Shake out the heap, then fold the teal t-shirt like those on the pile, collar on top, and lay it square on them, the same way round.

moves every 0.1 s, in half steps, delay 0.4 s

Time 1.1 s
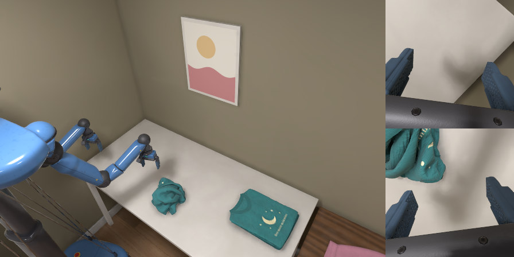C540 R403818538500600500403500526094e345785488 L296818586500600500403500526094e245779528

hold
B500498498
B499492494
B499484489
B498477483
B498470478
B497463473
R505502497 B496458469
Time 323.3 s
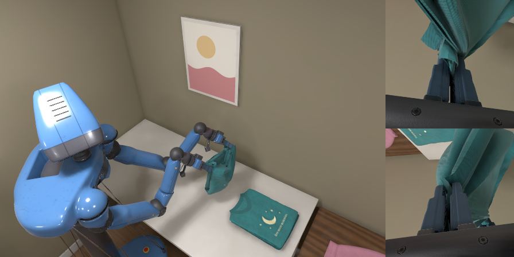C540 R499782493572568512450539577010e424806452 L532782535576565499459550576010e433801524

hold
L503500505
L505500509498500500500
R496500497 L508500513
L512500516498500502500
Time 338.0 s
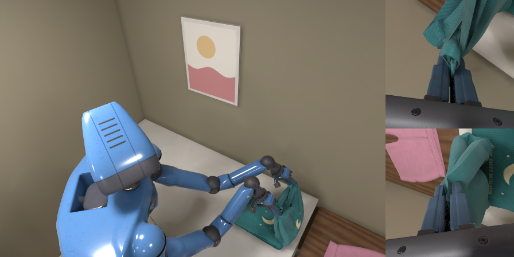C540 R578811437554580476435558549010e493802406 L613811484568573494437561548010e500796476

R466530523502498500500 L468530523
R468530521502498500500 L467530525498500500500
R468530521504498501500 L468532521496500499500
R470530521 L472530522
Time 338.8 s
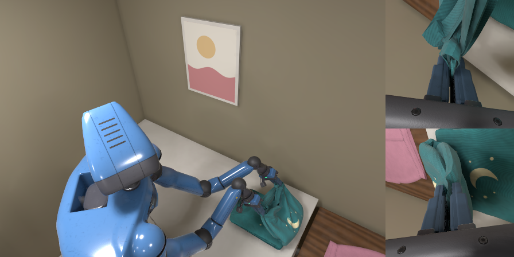C540 R564823447554582480433555550010e483811407 L599823493567573491438563547010e488810482

L498502500500500500500
R498500500
L500498500
hold
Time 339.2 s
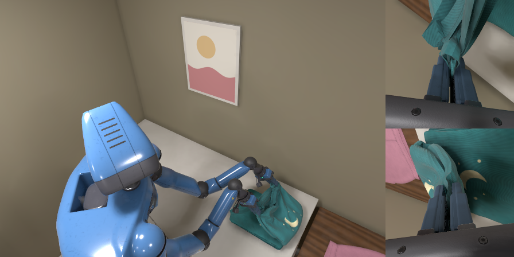C540 R560828450554582482433555550010e480813406 L595828497567573490438563547010e484814483

hold
L500498502
hold
L498498502
hold
L500498500
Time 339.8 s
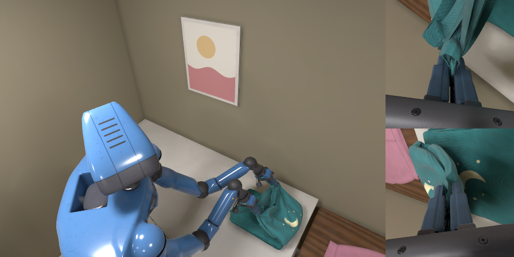C540 R560829450554582482433555550010e479813406 L595828497567573490438563547010e483814483

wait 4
R493504503 L495504503
R489510508 L489512508
R482520513502500500500 L482522513498502500500
R475528518 L475530518
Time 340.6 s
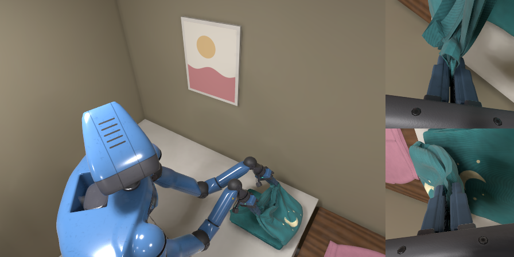C540 R560829450554582482433555550010e479813406 L595828497567573490438563547010e483814483

R470534519504498503500 L472534520498500500500
R468536521 L470538521498500500500
R468538521504498501500 L470540521498502500500
R470540521504498501500 L472540520496502501500
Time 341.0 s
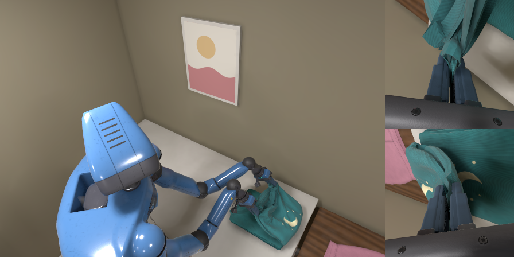C540 R558830451554582482433555550010e478814406 L593830498567573490438563547010e481816484

R470540521 L472538522
R472540520502498502500 L472540520
R472540520 L472542520500500500500
R472540520502500500500 L472542520498502500500
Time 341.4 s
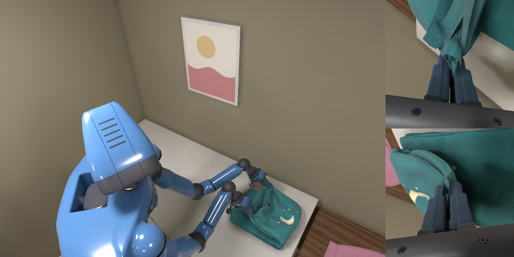C540 R551839456553584484432552551010e473817406 L586839503567573487439564547010e475820485

R475538518502500500500 L475540518
R477536516 L479536517
R482528511502500502500 L484528512500500502500
R489516508 L488518510
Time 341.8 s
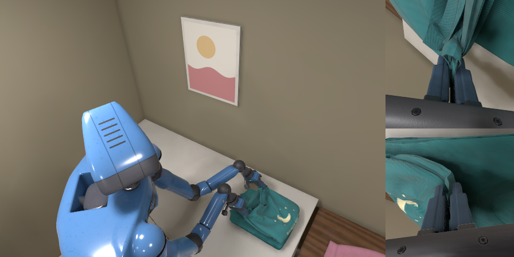C540 R545848461552584486431551551010e470819406 L580848507566573486439564546010e469824486

R493508505
R498502502
L500500500
hold
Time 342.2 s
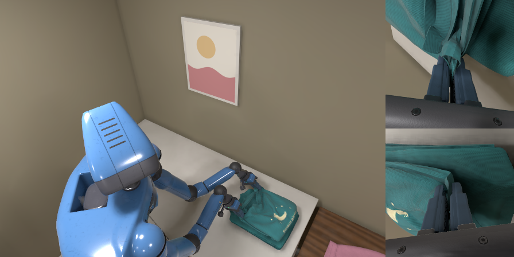C540 R540856464552585487431550552010e467820406 L576856511566574484439564546010e465826486

hold
hold
hold
hold
hold
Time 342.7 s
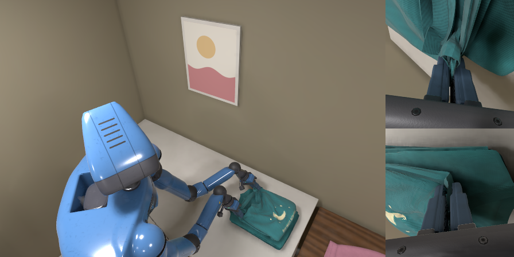C540 R540857465551585487431550553010e467820406 L575857512566574485439564546010e465826486

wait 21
R498500500502498502500 L498500502502500502500
R496502499505498507500 L496502501505500507500
R494504499508500511500 L496506501510500516500
R492506499510500516500 L491508503513500520500
R492508501511500518500 L489510504514500523500
R492510501511500520500 L487510504514500525500
R490508500513500520500 L487510504516502527500
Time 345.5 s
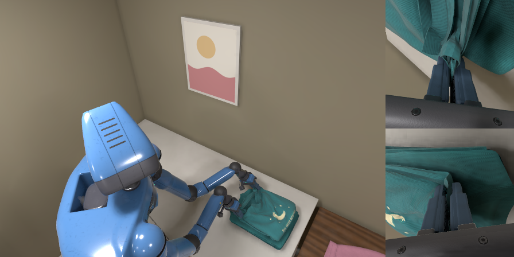C540 R539858465549587489429546553010e467820405 L574858512563576486437561548010e465826486

R490510500513500520500 L485514504517502529500
R488512500513498522500 L485516504517500529500
R488512500513498522500 L483518505517500529500
R488514502511500522500 L483520505515502529500
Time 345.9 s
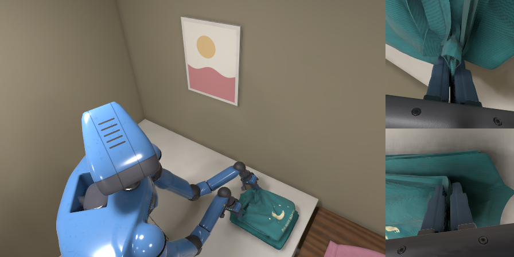C540 R538859465537593496425533557010e469820404 L573859512549587494428544554010e470823486

R488514502511500520500 L483520505514502529500
R489514502507498517500 L485522506513502522500
R492514501504498513500 L487522506509502518500
L487522506
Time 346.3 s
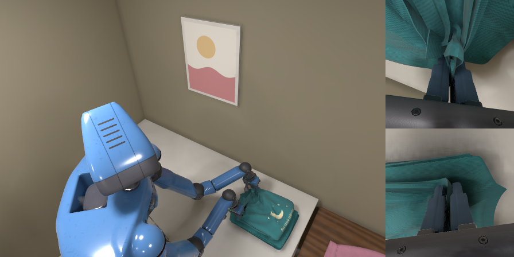C540 R536860465525597506421516559010e472820402 L571859512533594505422524558010e476819485

R494512501499500506500
hold
hold
R494506501 L491514505
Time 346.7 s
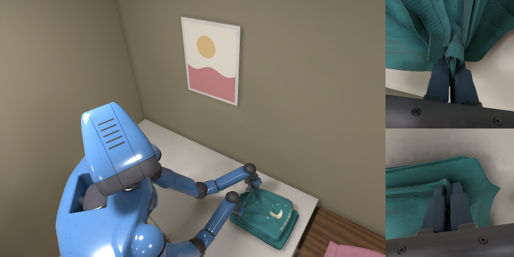C540 R535860465517598511420507560010e474820400 L569860513522597511421511560010e481816484

R494500501 L491504505
R496494501 L493496505
R494488499499500504500 L496488501
R489488492501500506500 L491490494503500507500
R482492485501500506500 L484496487505500509500
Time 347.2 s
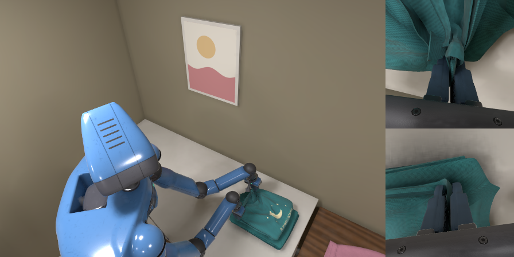C540 R535860465516598511420506560010e474820400 L569859513521597511421511560010e481816484

R482496485 L483498483505500507500
R486498486499500504500 L485500483503500505500
hold
hold
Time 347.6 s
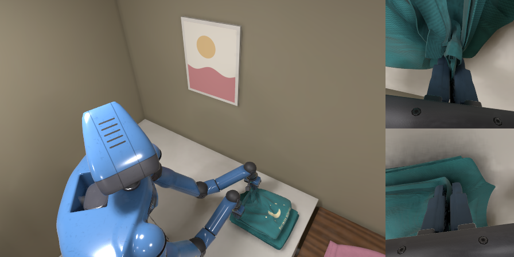C540 R534858465514598511420505560010e474820400 L568857513519598511420509560009e481816484

L500502500
hold
hold
hold
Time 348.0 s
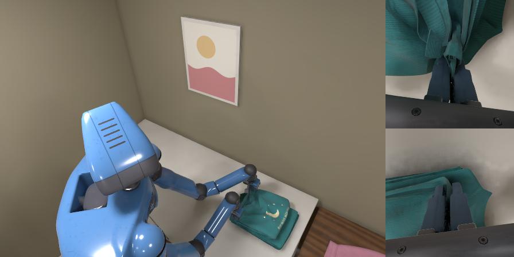C540 R531857462511599511420502560010e473822399 L565857510515598514420503560009e481817482

R498500500502500500518 L500502500502500500519
hold
R498500500500500500500
hold
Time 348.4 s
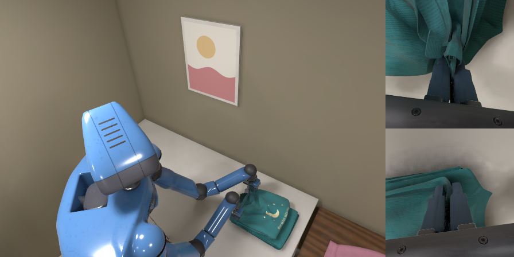C540 R531858462511599511420502560010e473822399 L565857510515598514420503560009e481817482

hold
hold
hold
hold
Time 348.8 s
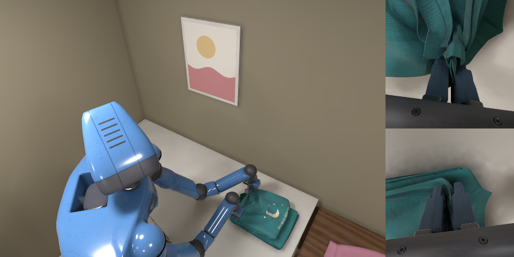C540 R531858462511599512420502560021e473822398 L565857510514598515420503560019e481817481

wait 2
L498498500
R498502502 L496500501502500502500
R493502507502502500500 L491504505
R488504512504502501500 L487504508504502503500
R483506515506500499500 L482504513504502503500
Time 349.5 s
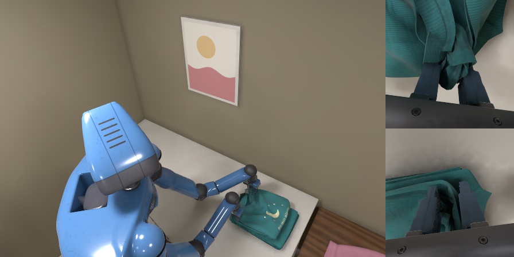C540 R531858462511599511420502560028e473822398 L565857510514598515420503560028e481817481

R479506519 L479504515
R477504518504500499500 L477504516
R476502520 L474504520
R476500520502500498500 L472502520
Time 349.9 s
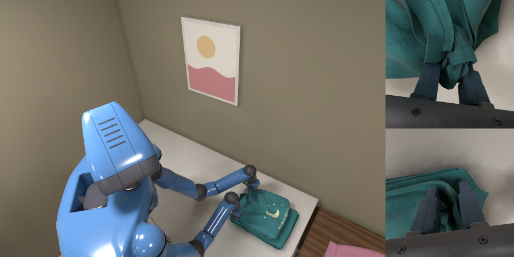C540 R530858463511599513420501561028e472822398 L563858511513598516420501560028e480818481

R476500520503500496500 L475500518
R477500518505500497500 L477500518
R479500519505500497500 L477498518
R481498515 L479498515
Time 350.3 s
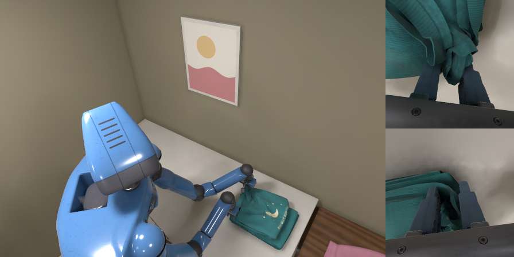C540 R525859467512598516420500560028e469823398 L558859515513598517420500561029e476820482

R486498512502500498500 L484498512
R490498509 L490498509
R495500505 L495500503
hold
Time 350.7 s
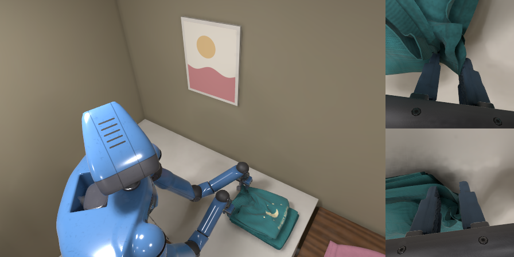C540 R520859472514597518420500560028e466824399 L553859519513598517420500561028e472822484

hold
hold
hold
hold
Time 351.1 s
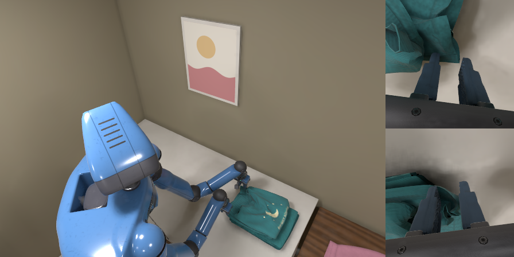C540 R518859474515597519420500561028e465824399 L550859521512598517420500561028e471823484

L500500498
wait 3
R500496500 L500496500
R500486500e500488498 L500486500e500486500
R500470500e498472498 L500470500e500470500
R498458500e500460498 L500458500e500460500
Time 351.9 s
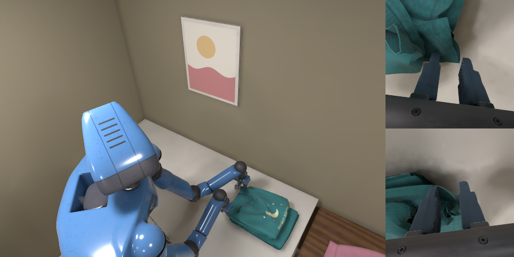C540 R518859474515597519420500560028e465824399 L550859520512598517420500561028e471823484

R498450498e500458500 L498448500e502456500
R500448500e502458500 L498446500e502456500
R500454500e500458500 L500454500e502458500
R500460500e500460500 L500462500e500460500
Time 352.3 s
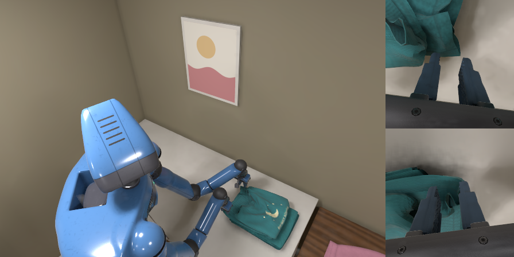C540 R518856474515597520420500560028e465821399 L551855520512598517420500561028e471820484

R500462500e498462498 L500462500e500460500
R500462500e498462498 L498462500e500460500
R498460500e498460498 L498460500e500460500
R498460500e498460498 L500460500e500460498
